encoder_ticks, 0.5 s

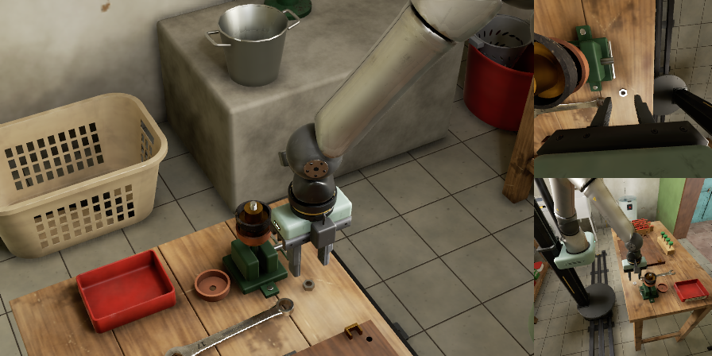R joints 62 33 21 117 -21 34 -116, 363 -318 59, 0 0 -100, -100 0 0, 40. Torso joints 512. Camera 794 378 973, -34 -66 -67, -89 46 0
2749,2423,2284,3375,1813,2432,724,40,512

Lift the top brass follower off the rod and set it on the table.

2794,2339,2338,3279,1890,2607,666,40,512
